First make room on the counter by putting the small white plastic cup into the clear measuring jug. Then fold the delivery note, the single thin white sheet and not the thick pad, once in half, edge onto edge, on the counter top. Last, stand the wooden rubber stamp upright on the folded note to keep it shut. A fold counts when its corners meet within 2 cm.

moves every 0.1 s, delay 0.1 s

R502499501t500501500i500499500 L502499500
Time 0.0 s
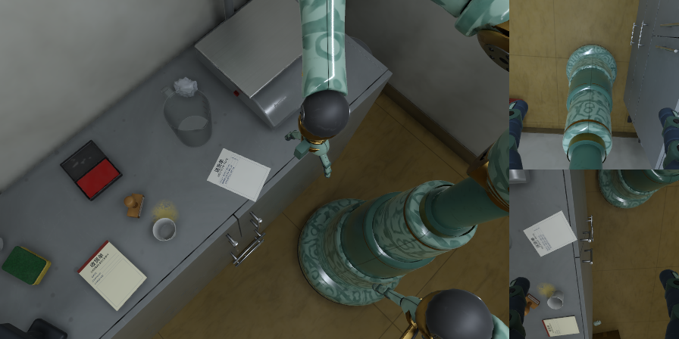C573 R520664307500600500569500428083t500451596i500549597e524593364 L552659241500600500431500572083t500550596i500451597e603615203

R498498500500504501500t500509500i500488500e505512504
R493496498500511501500t500512500e508523505
R487493496500519501500t500511499i500490499e509529504
R481491494500527502500t500508499i500490499
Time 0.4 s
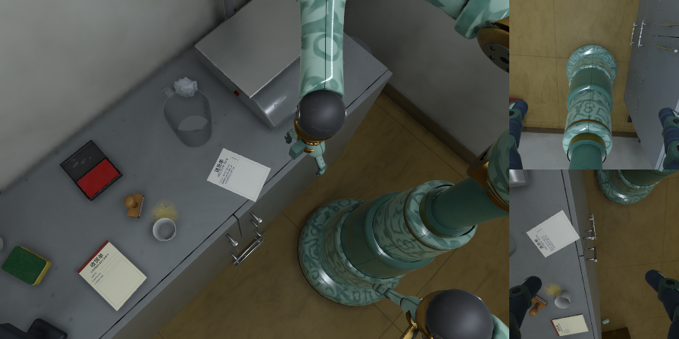C573 R516663306499600500557501418064t500462597i500537597e527601365 L552659241500600500431500572083t500550596i500451597e603615203

R476490492500532502500t500506500i500489500
R475490491500534502500t500505500i500488500
R475490491499535502500t500505500i500488500
R475490492499535503500t500506500i500488500
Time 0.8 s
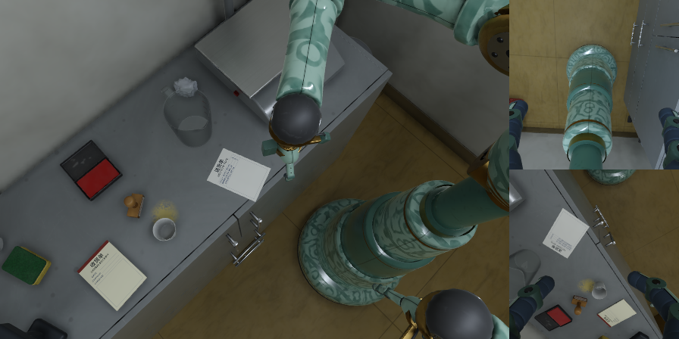C573 R506659303497600501519501402046t500468596i500526597e527610363 L552659241500600500431500572083t500550596i500451597e603615203

R474490492499534503500t500507500i500495500
R474489491498534503500t500508500i500495500
R475490491498534503500t500509500i500499500
R475490491498534503500t500508498i500485495
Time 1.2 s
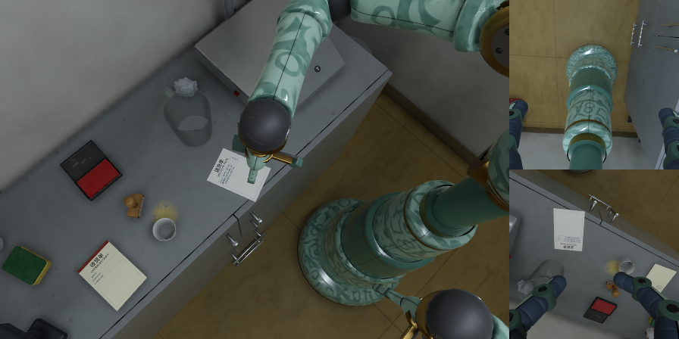C573 R495655299494600501468499405029t500477596i500517597e525617356 L552659241500600500431500572083t500550596i500451597e603615203

R475490491498535503500t500505500i500498500
R475490491497535503500t500506499i500491498e489503478
R475490492497534503500t500516495i500482491e488500479
R475490492497534503500t500500501i500504501
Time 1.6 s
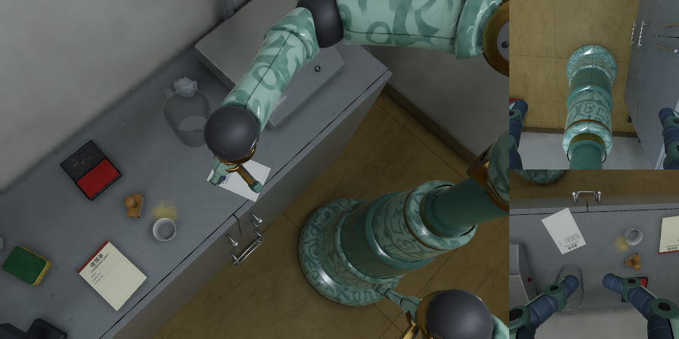C573 R481651294490599502422493438005t500489594i500505594e521621345 L552659241500600500431500572083t500550596i500451597e603615203

R475490491497534503500i500510503
R475489491496534503500
R475489491496534503500
R475490492496534503500
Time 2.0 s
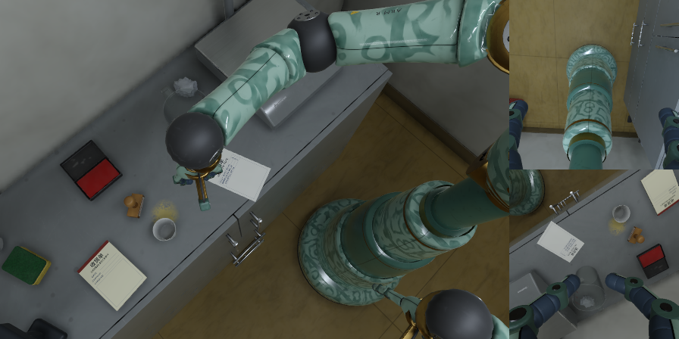C573 R471648291488599502403488477018t500485597i500513596e518622337 L552659241500600500431500572083t500550596i500451597e603615203

R475490492496534503500
R475490491495534504500
R475489491495534504500
R475489491495533503500
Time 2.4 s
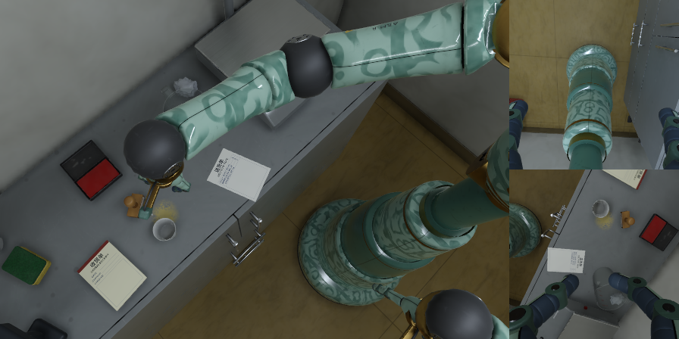C573 R459644287484599502405484528019t500484597i500515596e515620325 L552659241500600500431500572083t500550596i500451597e603615203

R476490492495532503500
R478491492495530503500
R484492494496524503500
R491494496498515502500
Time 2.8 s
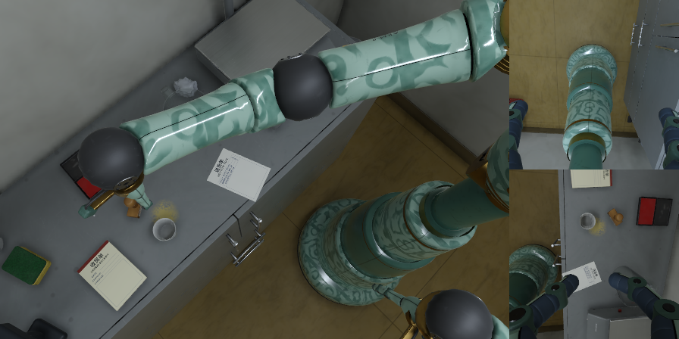C573 R449640283482598503428485568019t500484597i500515596e512613313 L552659241500600500431500572083t500550596i500451597e603615203

R497497499499508501500
hold
hold
hold
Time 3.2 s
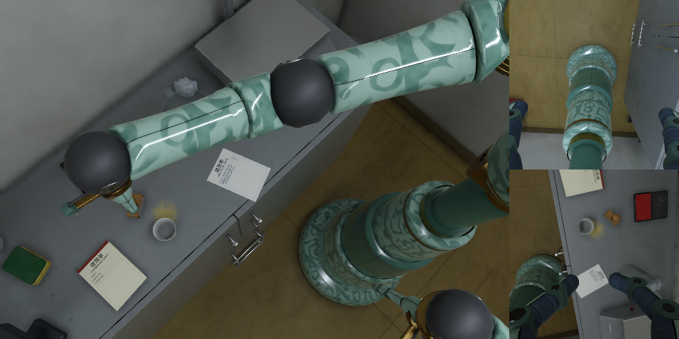C573 R446639283481598503436485575019t500484597i500515596e511609309 L552659241500600500431500572083t500550596i500451597e603615203

hold
hold
R505498501
R505497501
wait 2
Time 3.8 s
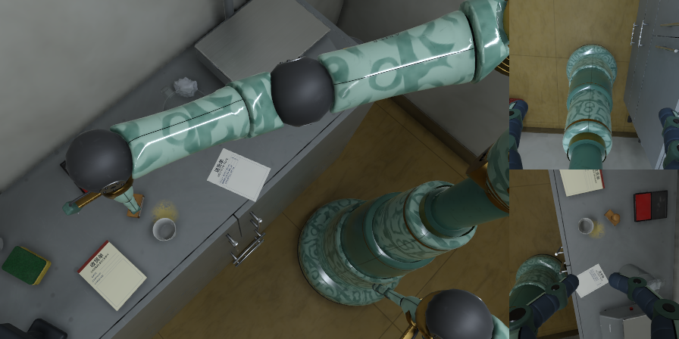C573 R447639283481598503436485575019t500484597i500515596e511609310 L552659241500600500431500572083t500550596i500451597e603615203

hold
R503500500 L502501500
R503503500 L502503500
R504506500e500507497 L502507500e499507500
R504510500e500512496 L502510500e499512500
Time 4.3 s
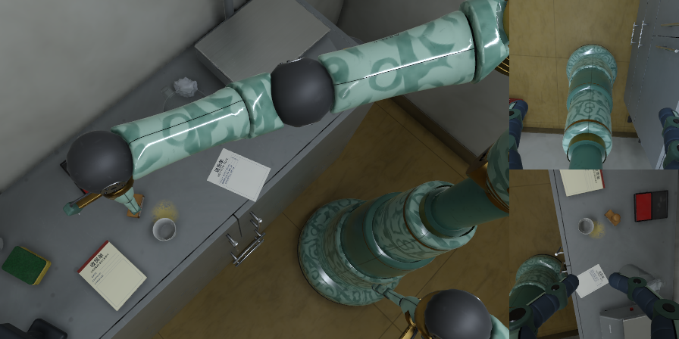C573 R447641283481598503436485575019t500484597i500515596e511611310 L552661241500600500431500572083t500550596i500451597e603616203

R503513500e500515495 L502513500e499515500
R502516500e500516495 L502516500e499517500
R503520501e500520496 L502521500e500521500
R503523501e501522496 L502523500e500523501
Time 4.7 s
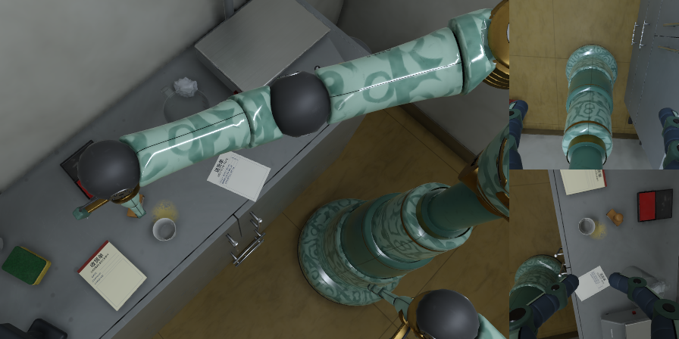C573 R447648283481598503436485575019t500484597i500515596e511619309 L552668241500600500431500572083t500550596i500451597e603624203

R503525501e501523496 L502526500e500524501
R503525500e501523496 L502526500e500524501
R503523500e500522496 L502524500e499523501
R503521500e500521497 L501522500e499522500
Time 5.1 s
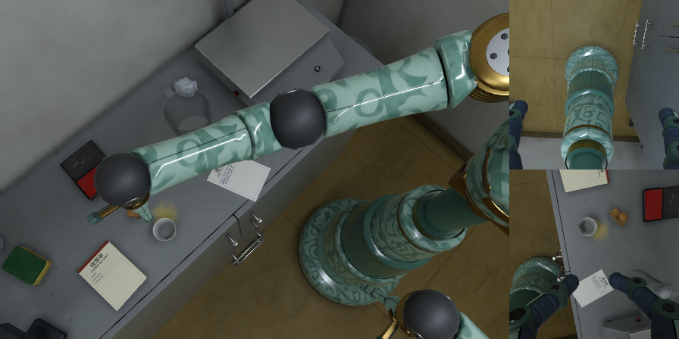C573 R447658283481598503436485575019t500484597i500515596e511627308 L553678241500600500431500572083t500550596i500451597e603632203

R503522500e500521497 L501522500e499523500
R503522500e500521497 L502522501e499523500
R503521500e500521496 L502522501e500522500
R503519501e500520496 L502520500e499521500
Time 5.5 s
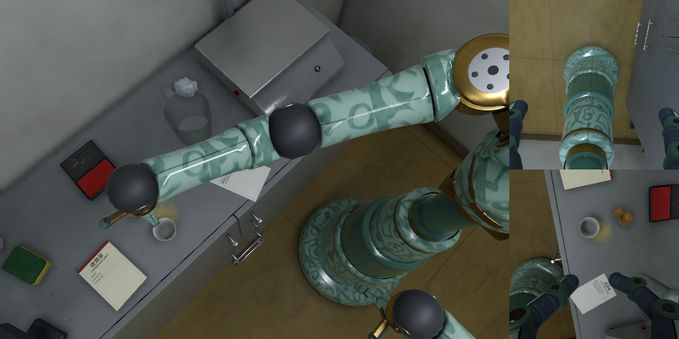C573 R447668283481598503436485575019t500484597i500515596e512637308 L552688241500600500431500572083t500550596i500451597e603641203

R502518501e500519497 L502519500e500520500
R502518500e499519497 L502519500e499520499
R503520500e499521497 L502520500e499522500
R503522500e500522497 L502522500e500523500
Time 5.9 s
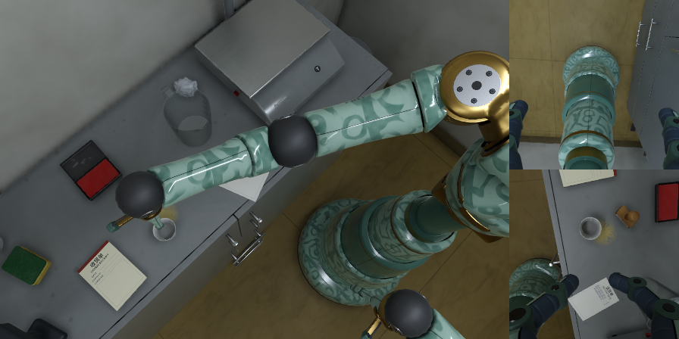C573 R447677283481598503436485575019t500484597i500515596e512646308 L553697241500600500431500572083t500550596i500451597e603650203

R503521500e500521497 L502521500e499522500
R503519501e499520497 L502520500e499521500
R502519501e499520498 L501519500e499521500
R502521500e499521497 L501521500e499522500
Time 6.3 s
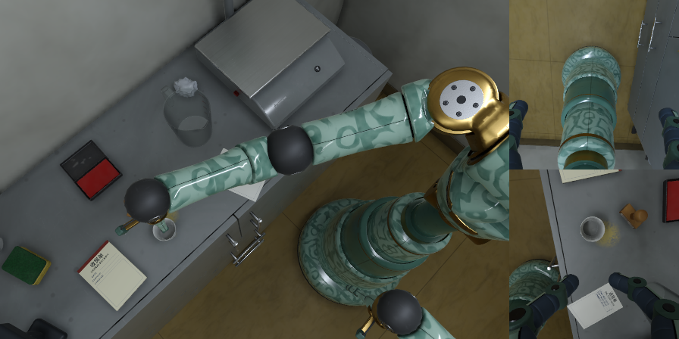C573 R447686283481598503436485575019t500484597i500515596e512656308 L553706241500600500431500572083t500550596i500451597e603660203

R503522500e500522497 L502523500e499523500
R503520500e500521497 L502521500e499522500
R503519500e499520497 L502519500e499521499
R502519500e499521497 L501520500e499521499
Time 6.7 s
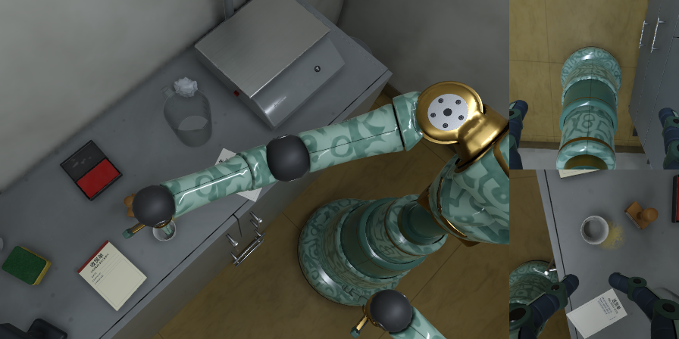C573 R447696283481598503436485575019t500484597i500515596e511669307 L553716241500600500431500572083t500550596i500451597e603672202

R502521500e499522497 L501522500e499522499
R502521500e499522498 L502522500e499523499
R503522500e500523498 L502522500e499524499
R503521501e500523497 L502521500e499523499
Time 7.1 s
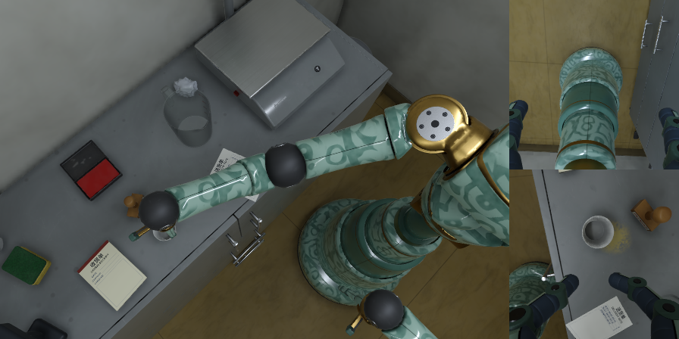C573 R447705283481598503436485575019t500484597i500515596e511676307 L553725241500600500431500572083t500550596i500451597e602679202

R502521501e500522497 L501522500e499522500
R502519500e499521497 L501520500e499521499
R502520500e499522497 L502521500e499522499
R502521500e499523497 L502521500e499523499
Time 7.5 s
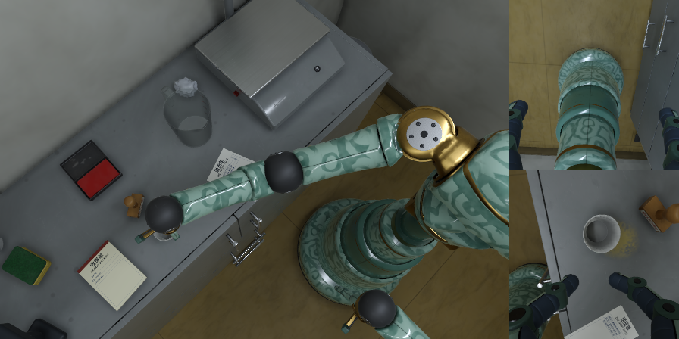C573 R447715283481598503436485575019t500484597i500515596e511689307 L553735241500600500431500572083t500550596i500451597e602691202

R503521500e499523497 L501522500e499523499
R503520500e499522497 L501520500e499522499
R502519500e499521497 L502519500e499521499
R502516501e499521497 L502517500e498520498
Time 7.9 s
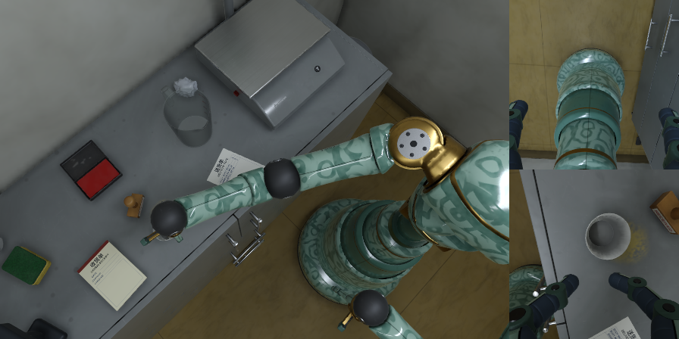C573 R447724283481598503436485575019t500484597i500515596e511700306 L553744241500600500431500572083t500550596i500451597e602700201

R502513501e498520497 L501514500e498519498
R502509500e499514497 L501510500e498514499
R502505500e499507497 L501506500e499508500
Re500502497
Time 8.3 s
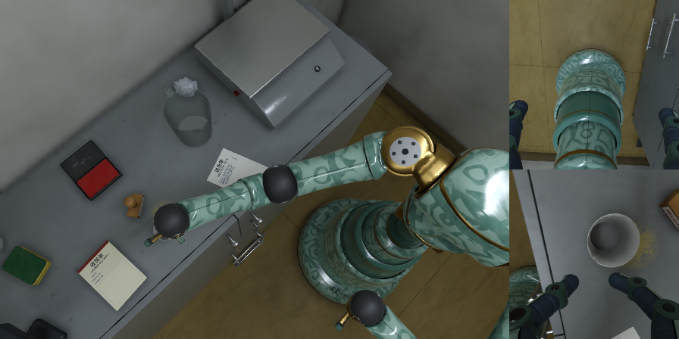C573 R447729283481598503436485575019t500484597i500515596e511706306 L552749241500600500431500572083t500550596i500451597e601706200

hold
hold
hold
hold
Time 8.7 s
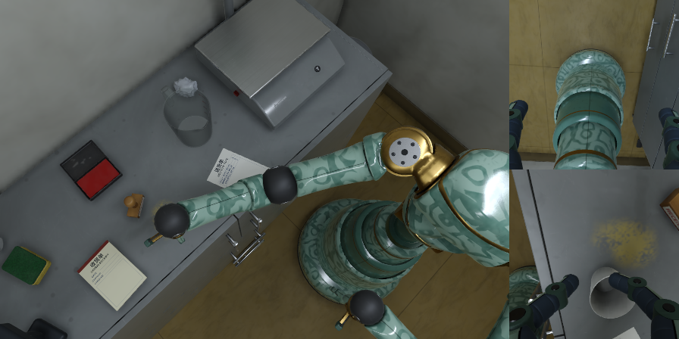C573 R447729283481598503436485575019t500484597i500515596e511707306 L552749241500600500431500572083t500550596i500451597e601707200

hold
hold
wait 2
R504501508498499498500
R505503518495497496500
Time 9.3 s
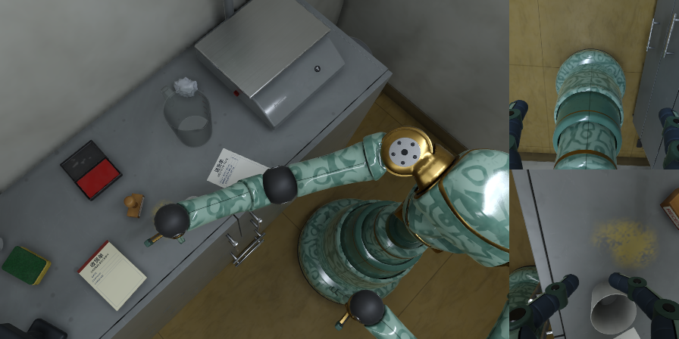C573 R447729284482598502435487575019t500484597i500515596e511707306 L552749241500600500431500572083t500550596i500451597e601707200

R507506528492496494500
R509507534490495492500
R509507536490494491500
R508507534490494492500
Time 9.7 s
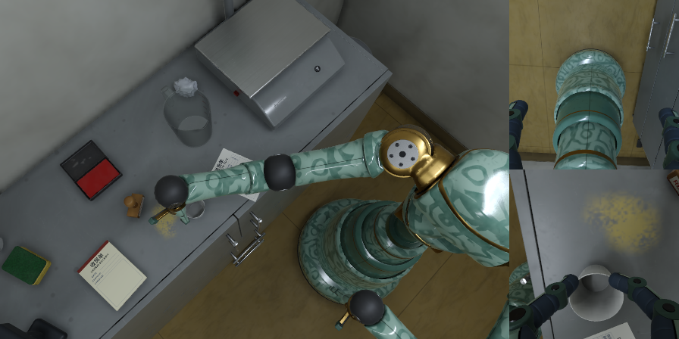C573 R450732297494599488429504571019t500484597i500515596e511710316 L552749241500600500431500572083t500550596i500451597e601707200

R507505526492496494500
R506503517495497496500
R504501508497498498500
hold
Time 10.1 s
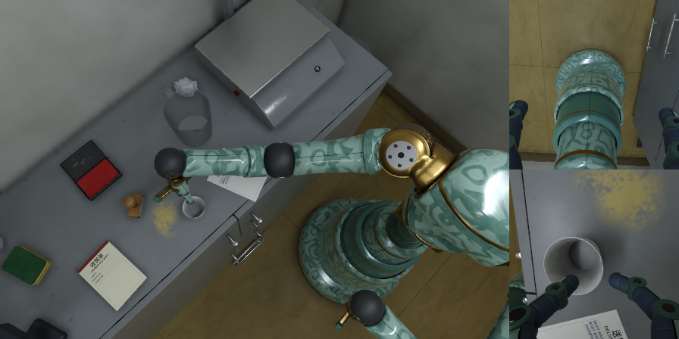C573 R452734305501598480427515566019t500484597i500515596e512710322 L552749241500600500431500572083t500550596i500451597e601707200

hold
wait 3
R501500500
hold
hold
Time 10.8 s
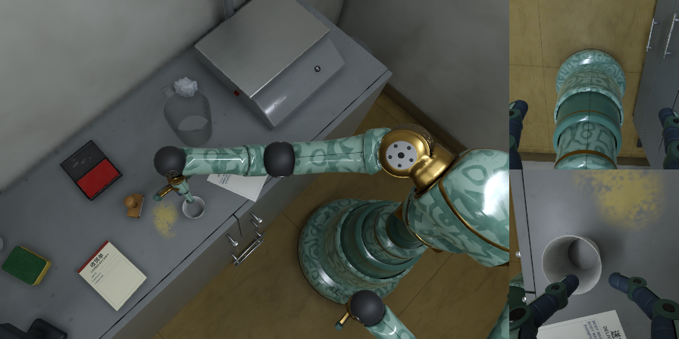C573 R451735305501598479427515566019t500484597i500515596e511710321 L552749241500600500431500572083t500550596i500451597e601707200

hold
R502506500
R501514500
R501517500
R501516500
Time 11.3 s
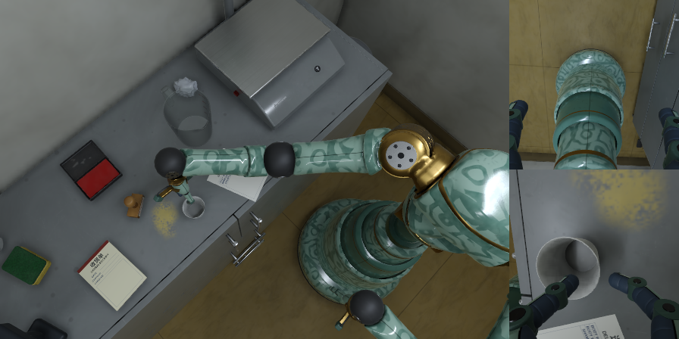C573 R451738305501598479427515566019t500484597i500515596e512711321 L552749241500600500431500572083t500550596i500451597e601707200

R502513500
R502510500
R502506500
hold
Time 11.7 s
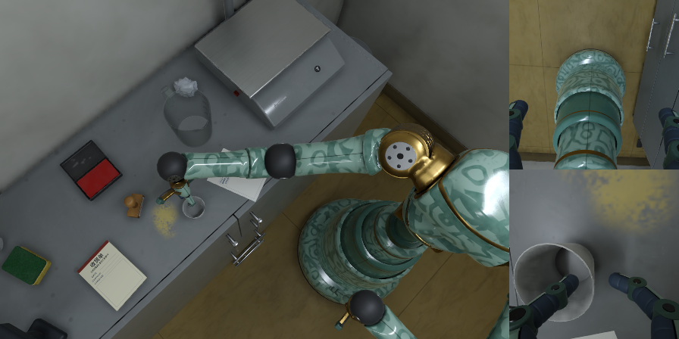C573 R451744305501598479427515566019t500484597i500515596e513713321 L552749241500600500431500572083t500550596i500451597e601707200

hold
hold
Rt500506500i500496500
hold
Rt500506500i500496500
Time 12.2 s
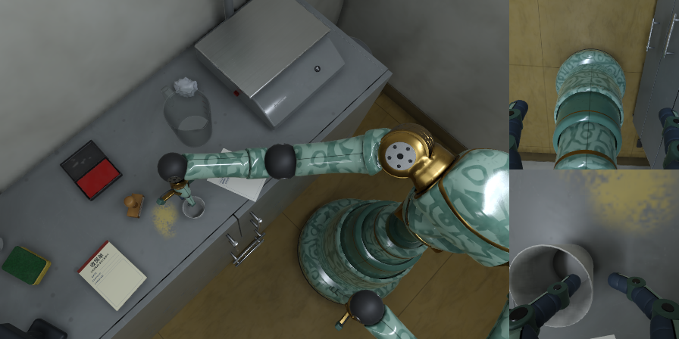C573 R451745305501598479427515566015t500487597i500513597e513713321 L552749241500600500431500572083t500550596i500451597e601707200

Rt500506499i500496500
Rt500506500i500496500
Rt500505500i500496500
Rt500504500i500495500
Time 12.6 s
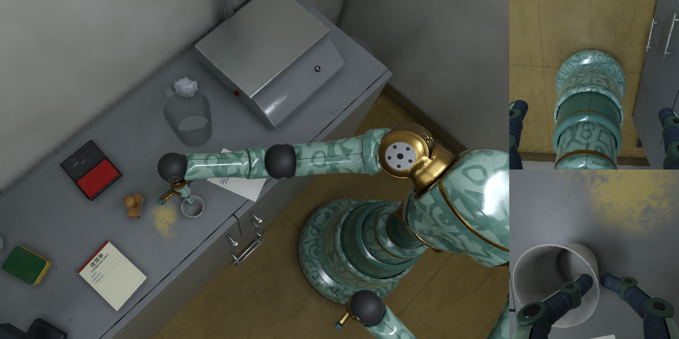C573 R451744305501598479427515566003t500495596i500509597e513713321 L552749241500600500431500572083t500550596i500451597e601707200

Rt500503500i500495500
Rt500503498i500496498
Rt500507496i500490495
Rt500509495i500488493
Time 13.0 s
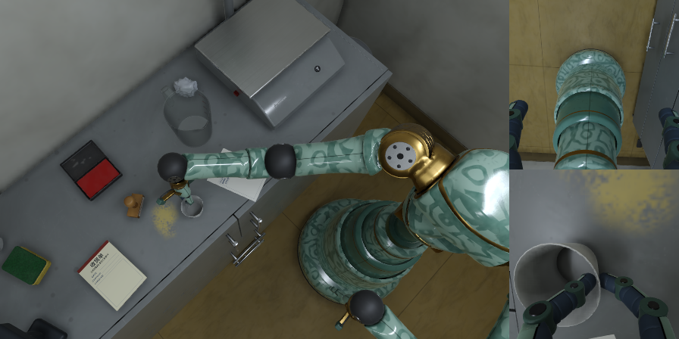C573 R451744305501598479427515566000t500497596i500507597e513713321 L552749241500600500431500572083t500550596i500451597e601707200

Ri500488494
hold
hold
R502493500501500500500
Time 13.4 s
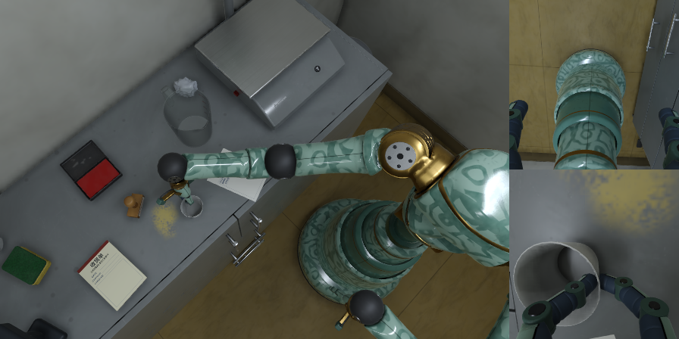C573 R451744305501598479427515566000t500497596i500506596e513713321 L552749241500600500431500572083t500550596i500451597e601707200

R502483500
R502472503502500502500
R502465508
R502459513502501503500
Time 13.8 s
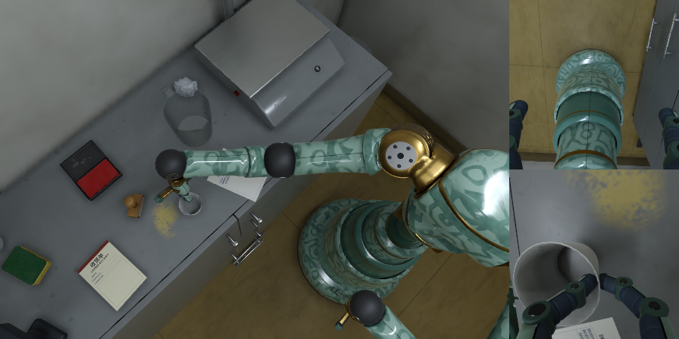C573 R451735306500598482426512566000t500497596i500506596e512710322 L552749241500600500431500572083t500550596i500451597e601707200

R502454517503500503500e494479517
R502451520504500503500e493469529
R503451522503500503500e494463533
R503453524503500503500e498463529
